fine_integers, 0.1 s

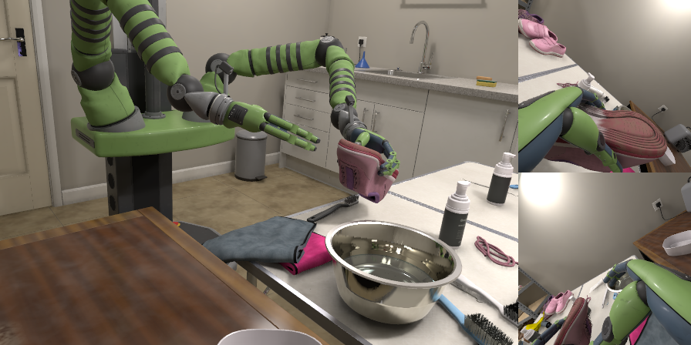R 778 -56 937, 29 87 -39, 95 -30 3, 118, tips 15 -28 141, 23 110 144, 6 110 144. L 819 129 857, 40 -86 -31, -89 -44 7, 81, tips 14 5 147, 23 -92 144, 6 -90 144. Camera 1387 -665 1142, -72 61 -32, 63 78 6
77843,-5580,93654,-17641,-13189,-11949,11810,1509,-2775,14082,2314,11017,14383,615,11044,14375,81927,12911,85689,18208,-10675,12622,8103,1360,537,14669,2334,-9178,14388,572,-8955,14365

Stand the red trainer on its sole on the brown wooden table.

78521,-3599,93152,-17648,-13176,-11973,11810,1507,-2774,14083,2316,11015,14384,617,11042,14376,81763,12365,87468,16501,-9462,13043,6721,1663,-2463,14969,2165,-6179,13975,582,-7433,14062
